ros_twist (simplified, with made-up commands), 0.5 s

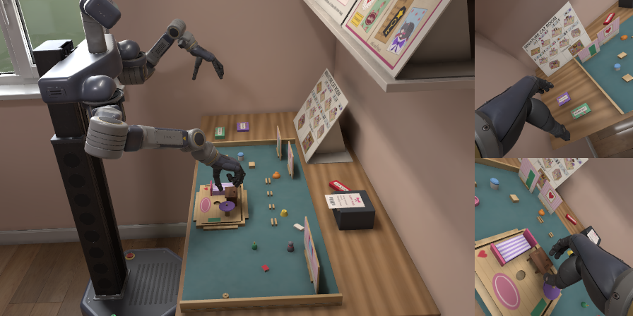R 445 -227 911, 2 0 -100, 91 42 2, 40, tips 15 18 125, 24 73 126, 7 73 125, -10 40 66, -21 39 59. L 367 367 1091, 0 0 -100, -100 0 0, 96, tips 15 12 123, 21 -106 124, 4 -106 125, -13 -107 122, -28 -104 102. Base. Camera 479 -1438 1697, 0 87 -49, 100 -2 -4

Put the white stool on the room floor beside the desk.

right_twist: {linear: {x: 0.029, y: 0.210, z: -0.012}, angular: {x: -0.05, y: -0.10, z: 0.71}}
right_gripper: {position: 0.035}
right_thumb: {thumb_x: 0.000, thumb_y: 0.001, thumb_z: 0.000}
right_index: {index_x: 0.000, index_y: -0.002, index_z: 0.000}
right_middle: {middle_x: 0.000, middle_y: -0.002, middle_z: 0.000}
right_ring: {ring_x: 0.000, ring_y: 0.000, ring_z: 0.002}
right_little: {little_x: -0.001, little_y: 0.000, little_z: 0.001}
left_twist: {linear: {x: 0.001, y: 0.000, z: 0.000}, angular: {x: 0.00, y: 0.00, z: 0.00}}
left_gripper: {position: 0.096}
left_thumb: {thumb_x: 0.000, thumb_y: 0.000, thumb_z: 0.000}
left_index: {index_x: 0.000, index_y: 0.000, index_z: 0.000}
left_middle: {middle_x: 0.000, middle_y: 0.000, middle_z: 0.000}
left_ring: {ring_x: 0.000, ring_y: 0.000, ring_z: 0.000}
left_little: {little_x: 0.000, little_y: 0.000, little_z: 0.000}
cmd_vel: {linear: {x: 0.000, y: 0.000}, angular: {z: 0.000}}
